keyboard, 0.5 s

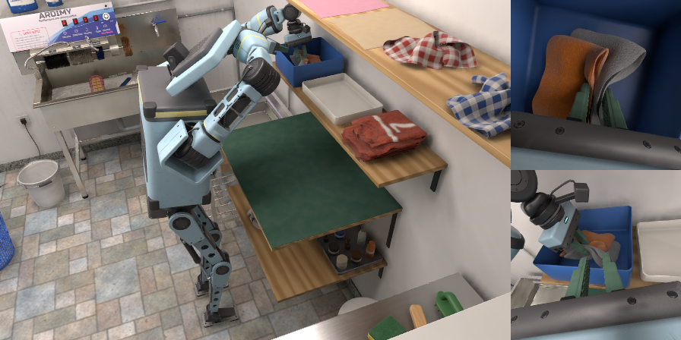R 76 710 1632, 74 45 50, 56 0 -83, 21. L 165 815 1738, 20 94 -27, -95 12 -29, 20. Base. Camera 2092, -3 64 77, 100 5 0

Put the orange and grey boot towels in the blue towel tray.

L> a5 r3 s2 j1 z12
